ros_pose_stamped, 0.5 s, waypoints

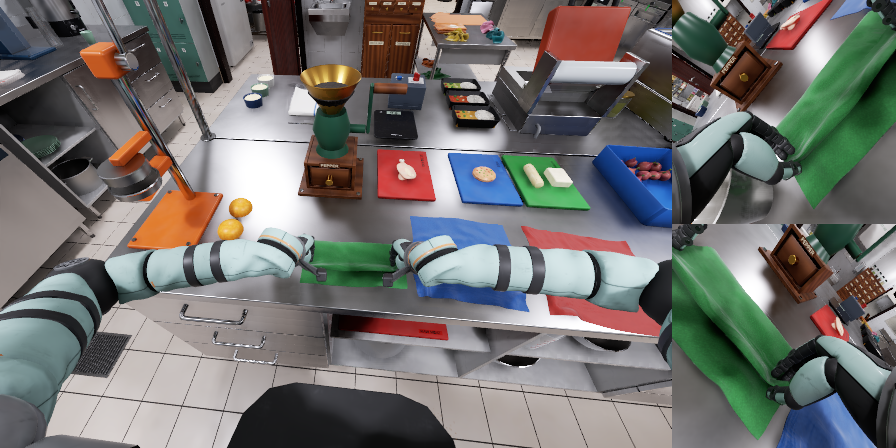R 445 -103 878, 0 0 -100, 98 19 0, 13, tips 12 26 105, 20 50 106, 3 54 106. L 437 113 880, -1 -1 -100, -100 8 0, 12, tips 13 -27 105, 17 -51 106, 3 -53 106. Base. Head 6 46. Camera 110 8 1423, 64 7 -77, 10 -100 -1
right_pose: {position: {x: 0.4455, y: -0.1032, z: 0.8785}, orientation: {x: -0.636, y: -0.772, z: -0.001, w: 0.001}}
right_gripper: {position: 0.0132}
right_thumb: {thumb_x: 0.0122, thumb_y: 0.0260, thumb_z: 0.1046}
right_index: {index_x: 0.0196, index_y: 0.0498, index_z: 0.1061}
right_middle: {middle_x: 0.0032, middle_y: 0.0538, middle_z: 0.1058}
left_pose: {position: {x: 0.4373, y: 0.1133, z: 0.8798}, orientation: {x: 0.677, y: -0.736, z: 0.001, w: 0.005}}
left_gripper: {position: 0.0122}
left_thumb: {thumb_x: 0.0125, thumb_y: -0.0268, thumb_z: 0.1047}
left_index: {index_x: 0.0168, index_y: -0.0506, index_z: 0.1061}
left_middle: {middle_x: 0.0032, middle_y: -0.0525, middle_z: 0.1061}
base: {forward: 0.0000, left: 0.0000, turn_left: 0.000}
head: {pan: 0.098, tilt: 0.799}

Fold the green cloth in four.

right_pose: {position: {x: 0.4208, y: -0.1045, z: 0.8785}, orientation: {x: -0.635, y: -0.772, z: -0.001, w: 0.001}}
right_gripper: {position: 0.0444}
right_thumb: {thumb_x: 0.0129, thumb_y: 0.0108, thumb_z: 0.1047}
right_index: {index_x: 0.0173, index_y: 0.0676, index_z: 0.1051}
right_middle: {middle_x: 0.0032, middle_y: 0.0678, middle_z: 0.1048}
left_pose: {position: {x: 0.4122, y: 0.1126, z: 0.8796}, orientation: {x: 0.677, y: -0.736, z: 0.001, w: 0.005}}
left_gripper: {position: 0.0445}
left_thumb: {thumb_x: 0.0125, thumb_y: -0.0109, thumb_z: 0.1047}
left_index: {index_x: 0.0174, index_y: -0.0675, index_z: 0.1052}
left_middle: {middle_x: 0.0032, middle_y: -0.0685, middle_z: 0.1051}
base: {forward: 0.0000, left: -0.0001, turn_left: 0.000}
head: {pan: 0.100, tilt: 0.799}
